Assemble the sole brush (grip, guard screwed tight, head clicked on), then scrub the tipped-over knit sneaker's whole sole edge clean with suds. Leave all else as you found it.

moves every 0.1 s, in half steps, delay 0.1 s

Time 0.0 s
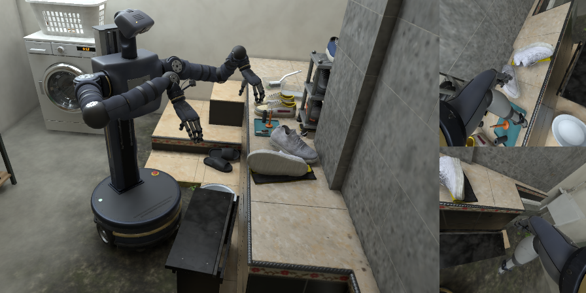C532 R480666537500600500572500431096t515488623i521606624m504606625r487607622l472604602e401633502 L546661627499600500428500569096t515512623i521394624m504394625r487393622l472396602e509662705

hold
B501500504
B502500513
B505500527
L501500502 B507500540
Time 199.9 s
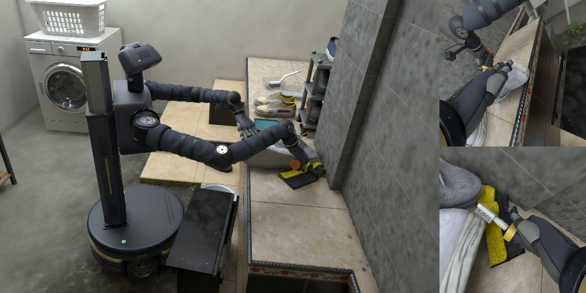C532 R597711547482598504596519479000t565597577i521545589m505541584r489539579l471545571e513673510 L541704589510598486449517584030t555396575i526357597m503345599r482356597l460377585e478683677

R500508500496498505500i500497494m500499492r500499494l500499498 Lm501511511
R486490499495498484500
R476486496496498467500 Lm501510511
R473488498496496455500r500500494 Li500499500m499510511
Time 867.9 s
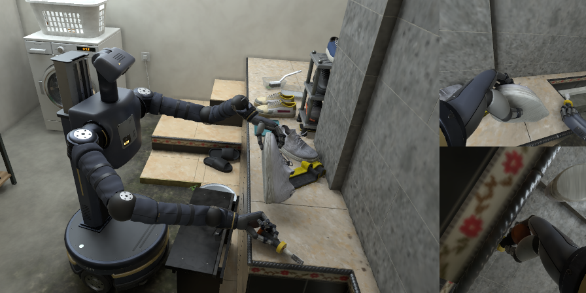C532 R559714445571510430570501571010t517533623i525564626m506552623r490543556l478542551e434682443 L561667522512571431401512496053t513489624i522423625m504418625r488421621l473423609e496683615

L502556484491496505500t504463491
L501558490490500499500
L498556502484500498500
L497554523473500497500e478564545
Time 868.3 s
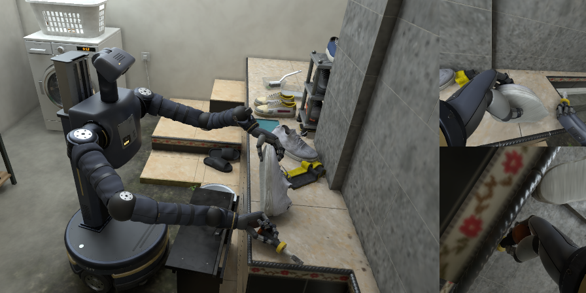C532 R559714445571510430570501571010t516533623i525564626m506552623r490543556l478542551e434682443 L561680518510566425400506492053t514489624i522423625m504418625r488421621l473423609e494690611

L497552539467500498500
L496550545466500498500
L496550543464500499500
L497550541463500497500
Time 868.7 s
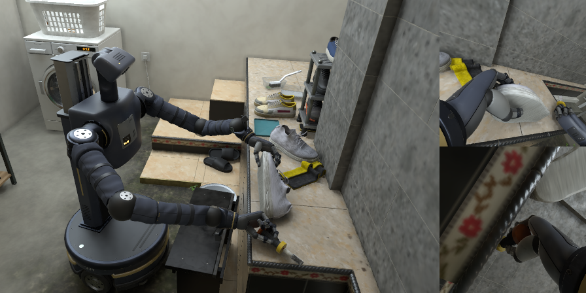C532 R559713445571510430570501571010t516533623i525564626m506552623r490543556l478542551e434681443 L560690525511546412401505491053t514489624i522423625m504418625r488421621l473423609e488704622

L497550539465502496500
L498546533467502498500
L497542527470500500500
L497540523474500499500
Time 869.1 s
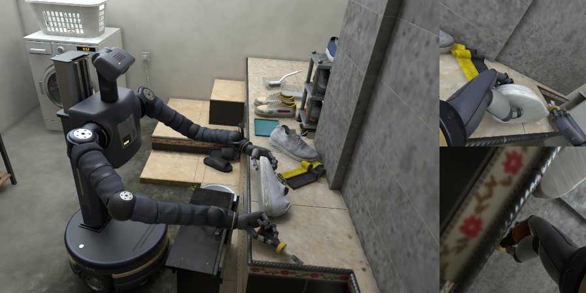C532 R559714445571510430570501571010t516533623i525564626m506552623r490543556l478542551e434681443 L560700533511523403401504490053t514489624i522423625m504418625r488421621l473423609e478717630

L498532518478500499500
L500520512484500500500
L499512506492500499500
hold
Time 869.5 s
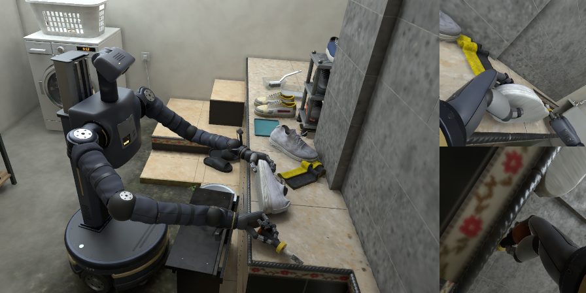C532 R559713445571510430570501571010t516533623i525564626m506552623r490543556l478542551e434681443 L560706536511509401401504489053t515489624i522423625m504418625r488421621l473423609e473722634

hold
hold
R501508508
R502516516
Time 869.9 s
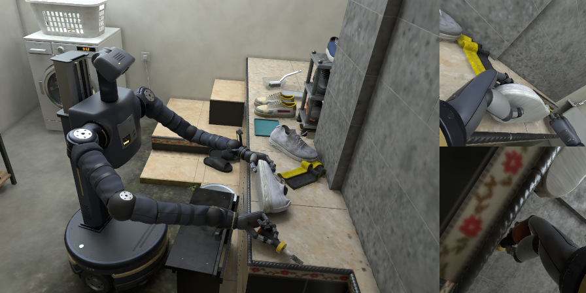C532 R559714445571509430570501571010t516533623i525564626m506552623r490543556l478542551e434681443 L560706536511508401401504489053t516488624i522422625m504418625r488422621l473423609e473722634

R502520518
R502518516t502525490i495477491m501500500 Li498521495m501511497
R502514512t500509498i498492498m501500500
R501514510502500500500t500499500i500501500m500501500
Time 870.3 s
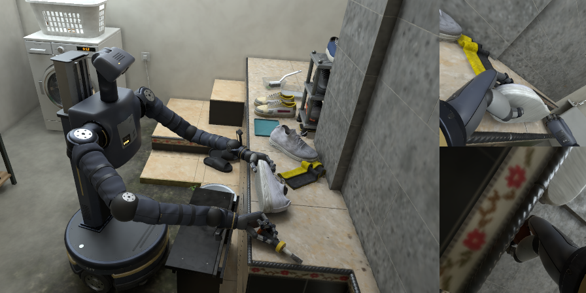C532 R559717448571509430571501571011t516532623i525564626m506552623r490543556l478542551e435684445 L560706536511508401401504489053t516488624i521422625m504418625r488422621l473423609e472722634

R501514506t500498500i500502500m500503501 L500502500
Rt500498499i500503499m500504500 L500502500498500502500
Rt500497499i500504499m500505500
Rt500495500i499505499m500512500r500498504l500498504
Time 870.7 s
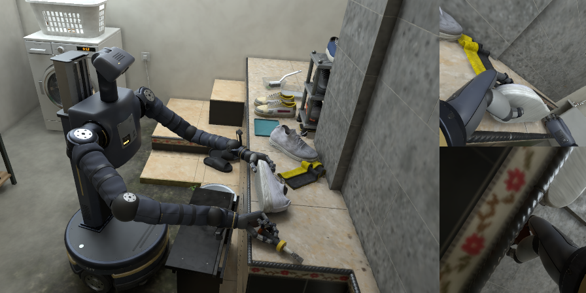C532 R560717449571508430571500571017t516530623i525568626m505556624r490543556l478542551e436685446 L560706536511508401401503489053t516488624i521422625m504418625r488422621l473423609e472722634

Rt500496501i499503500m501513501l500499503
Rt500498501i499501500m502512501r500498507l501498506
Ri499498500m502508501r500500504
Ri499497500m501502501r500500504l500500503
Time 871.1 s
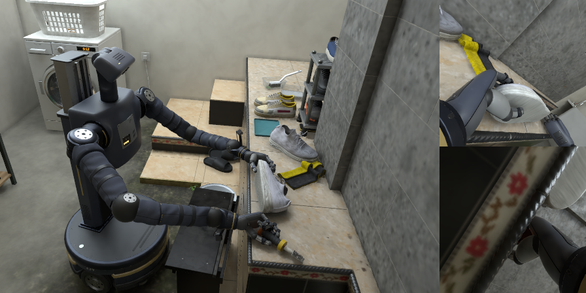C532 R559719449571509430571500571031t515525624i524571625m507571625r490541562l478539556e436685446 L560706536511508401401503489053t516488624i521422625m504418625r488422621l473423609e472722634

Ri500497500m500497500l500500502
Rm499495500r500500502l500500502 Lt500464491r500504500
hold
Rr500499501
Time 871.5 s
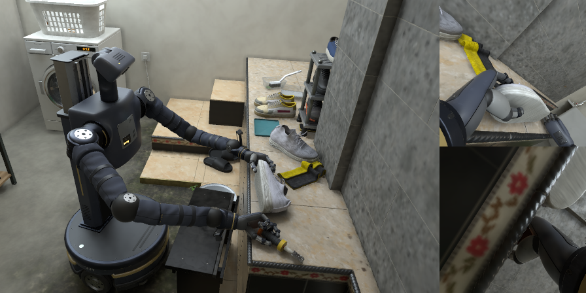C532 R559719449571510430571500571028t515525624i524568625m507569625r490541565l478539559e436685446 L560706536511508401401503489053t516488624i521422625m504418625r488422621l473423609e472722634

Rr500499501
hold
Ri500499500m500499500
Rt500504500i500495500m500496500
